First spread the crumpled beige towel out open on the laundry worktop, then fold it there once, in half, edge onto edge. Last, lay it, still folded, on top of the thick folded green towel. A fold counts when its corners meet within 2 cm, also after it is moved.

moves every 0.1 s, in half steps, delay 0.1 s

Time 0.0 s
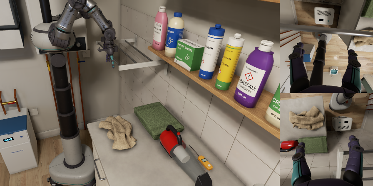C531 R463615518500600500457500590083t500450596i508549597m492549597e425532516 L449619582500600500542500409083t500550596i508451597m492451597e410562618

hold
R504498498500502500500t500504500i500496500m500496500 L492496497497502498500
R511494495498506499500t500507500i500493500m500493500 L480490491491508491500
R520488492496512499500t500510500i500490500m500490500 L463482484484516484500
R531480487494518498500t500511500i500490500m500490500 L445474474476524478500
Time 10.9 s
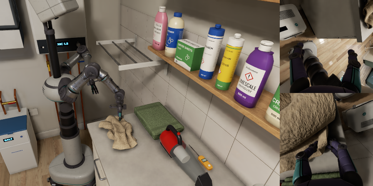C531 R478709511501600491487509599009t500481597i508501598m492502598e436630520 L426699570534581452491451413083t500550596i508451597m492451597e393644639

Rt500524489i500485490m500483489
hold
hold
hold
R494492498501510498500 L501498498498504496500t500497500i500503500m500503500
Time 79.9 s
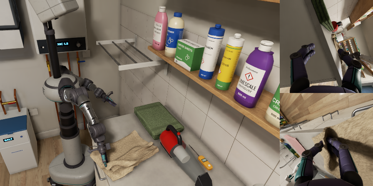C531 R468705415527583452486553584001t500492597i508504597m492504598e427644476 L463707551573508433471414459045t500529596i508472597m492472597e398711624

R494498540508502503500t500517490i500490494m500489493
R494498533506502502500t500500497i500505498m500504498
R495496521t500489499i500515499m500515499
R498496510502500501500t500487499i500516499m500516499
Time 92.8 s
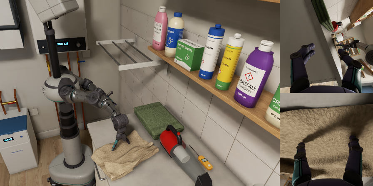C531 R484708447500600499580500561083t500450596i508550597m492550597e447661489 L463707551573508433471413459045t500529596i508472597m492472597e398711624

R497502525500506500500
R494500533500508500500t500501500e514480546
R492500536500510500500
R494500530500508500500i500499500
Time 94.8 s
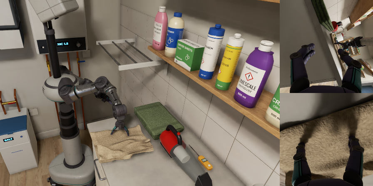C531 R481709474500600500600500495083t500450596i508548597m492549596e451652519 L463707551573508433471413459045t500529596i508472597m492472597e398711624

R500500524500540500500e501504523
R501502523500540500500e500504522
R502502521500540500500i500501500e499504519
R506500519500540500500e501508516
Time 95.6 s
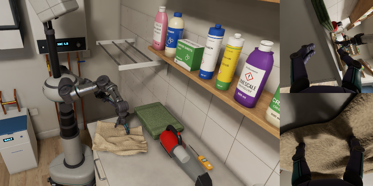C531 R483709482500600500580500439083t500450596i508549597m492550596e452654527 L463707551573508433471413459045t500529596i508472597m492472597e398711624

R512500511500540500500
R513500509501540498500
R511502508501540498500i500501500m500499501
R513502506500538500500
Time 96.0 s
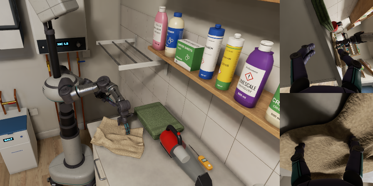C531 R486709484501600500558500419083t500450596i508549597m492549597e452656527 L463707551573508433471414459045t500529596i508472597m492472597e398711624

R511500505500534500500
R508500503500526500500t500499500
R506500502500518500500
hold
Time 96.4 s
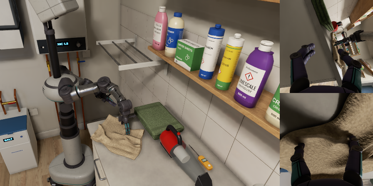C531 R488709485500600500541500409083t500449595i508550597m492550597e453657527 L463707552573508433471413459045t500529596i508472597m492472597e398711624

hold
hold
hold
R500492500t500501501m500498500
R501482498500502500500
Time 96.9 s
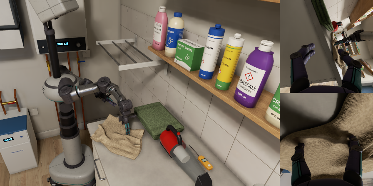C531 R488708485500600500540500408083t500449596i508550597m492549597e452657527 L463707551573508433471413459045t500529596i508472597m492472597e398711624

R501468496500504500500i500500499m500499500
R501458491500506497500t500502500i500498500e497488493
R505462479500514493500t500505500i500494500m500496500
R510472468498522489500t500508500i500491500m500493500
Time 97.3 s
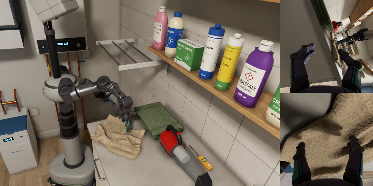C531 R489701483503600500535499406083t500452597i508548597m492547597e452654525 L463707552573508433471413459045t500529596i508472597m492472597e398711624

R511480459498526486500t500510500i500490500m500490500
R512484455498530486500t500510499i500489499m500490499
R513486453498532486500t500508499i500489499m500490499
R513488453497532483500t500507500i500489500m500490500
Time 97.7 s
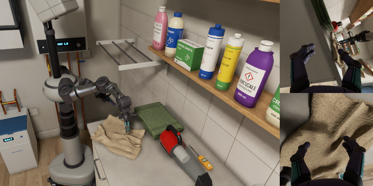C531 R492697473512599496513494401060t500464596i508534596m492535597e452653519 L463707551573508433471413459045t500529596i508472597m492472597e398711624

R513488453497532483500t500505500i500489500m500489500
R514486452497532483500t500505500i500494500m500495500
R513486450496532485500t500506500i500495500m500495500
R512488452498532486500t500508500m500497500
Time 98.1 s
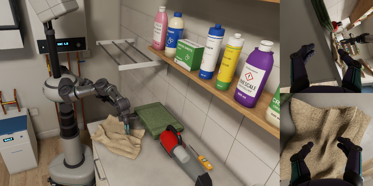C531 R495694463523597489488492401045t500470596i508525596m492526597e452653512 L463707551573508433471413459045t500529596i508472597m492472597e398711624

R513488453499532484500t500499500i500496500m500496500e500512468
R515488454497532483500t500507499i500491499m500490498
R514488456496530485500t500502500i500499500m500499500
R511488459498526486500t500505499i500498500m500498500
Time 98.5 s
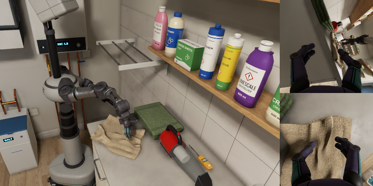C531 R498692452530593481464492407033t500475596i508519596m492520596e451655505 L463707551573508433471413459045t500529596i508472597m492472597e398711624

R509490467498520489500t500501500i500504501m500504501
R505494479500514493500
R503496492500508497500
R501498498
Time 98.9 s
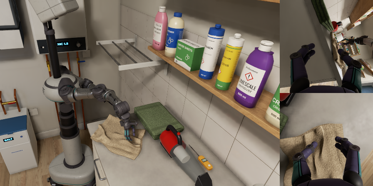C531 R499690447533592477453494412035t500476596i508523597m492523597e450656501 L463707551573508433471413459045t500529596i508472597m492472597e398711624

R500500500
hold
Rt500502500i500498500m500498500
R501504496500500497500
R504512488499500494500t500506499i500495499m500495499
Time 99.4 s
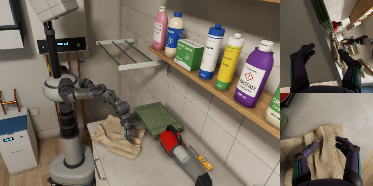C531 R499691447533591476453494412034t500477596i508522597m492522597e450656501 L463707551573508433471413459045t500529596i508472597m492472597e398711624

R507522480499500492500t500501500i500498500m500498500
R511530474497498490500t500502500i500498500m500498500
R512538469496498488500t500509498i500492499m500492499
R512540469495500487500t500501500i500499500m500499500
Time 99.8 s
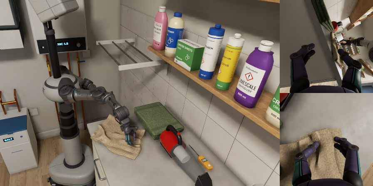C531 R501697441540588475454496412026t500481596i508519597m492519597e450660496 L463707551573508433471413459045t500529596i508472597m492472597e398711624

R510538475496500488500
R507536483499500492500t500496501
R503532492
R503526500
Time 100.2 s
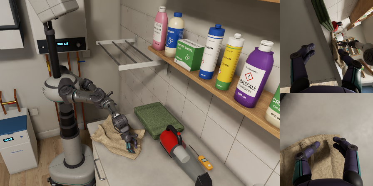C531 R503705438545585473453497412026t500481596i508518597m492518597e450665493 L463707551573508433471414459045t500529596i508472597m492472597e398711624

R500520503
R500514503t500501500i500498500m500498500
R502506504t500505500i500495500m500495500
R502500504
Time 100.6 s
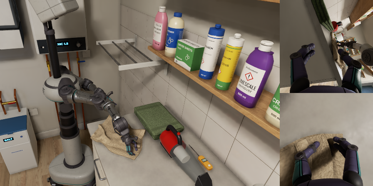C531 R503708438545585473453497412024t500482596i508517597m492517597e450666493 L463707551573508433471414459045t500529596i508472597m492472597e398711624

R503500507t500504500i500495500m500495500
R503500507t500505500i500495500m500495500
R503500507i500495500m500495500
R504500505t500504500i500495500m500495500
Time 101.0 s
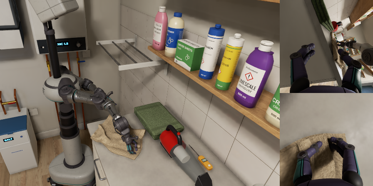C531 R504708439545585473453497412013t500488596i508511597m492512597e451666495 L463707551573508433471413459045t500529596i508472597m492472597e398711624

R502500504t500504500i500495500m500495500
R502502504t500504500i500495500m500494500
R502500504t500504500i500495500m500494499
R500500503t500505500i500495500m500493499e503506507
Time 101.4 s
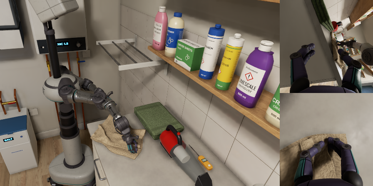C531 R505708440545585473453497412004t500492596i508506597m492508598e451666495 L463707551573508433471413459045t500529596i508472597m492472597e398711624

Rt500505500i500494500m500493499
Rt500505500i500494500m500494500
Rt500505500i500494500m500493499
Rt500506500m500492499
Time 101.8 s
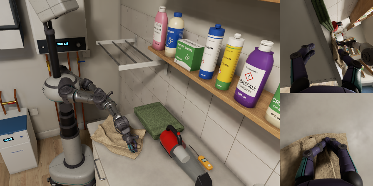C531 R505708440545585473453497412000t500494597i508501598m492506599e451667496 L463707552573508433471413459045t500529596i508472597m492472597e398711624

Rt500507499m500492498
Rt500507496i500494497m500491496
Rt500516491i500488493m500484492
Rt500522485i500483489m500479488
Rt500523484i500483489m500478487
Rt500521485
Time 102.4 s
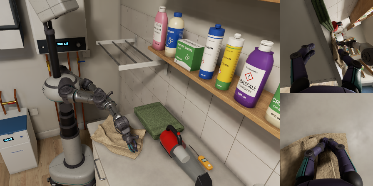C531 R505708440545585473453497412000t500499596i508494595m492504598e451667496 L463707551573508433471413459045t500529596i508472597m492472597e398711624

Rt500518487i500490494
Ri500493495
hold
R498496499
R498492496
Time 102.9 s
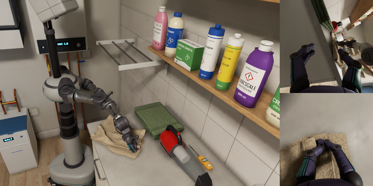C531 R505708440545585473453497412000t500500595i508489592m492504598e451667496 L463707551573508433471413459045t500529596i508472597m492472597e398711624

R496488492
R492484490
R490486486
R487490481
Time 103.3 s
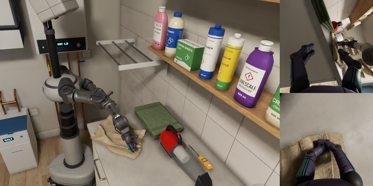C531 R503706438545585473453497412000t500500595i508489592m492504598e450665494 L463707551573508433471413459045t500529596i508472597m492472597e398711624

R486494478
R486498478
R490498483
R492498490
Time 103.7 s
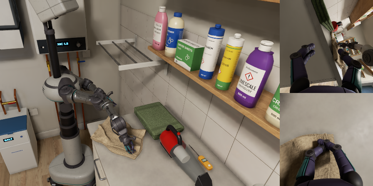C531 R500705434545585473453497412000t500500595i508489592m492504598e449665491 L463707551573508433471413459045t500529596i508472597m492472597e398711624

hold
R498500499
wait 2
R498498496
R496498492
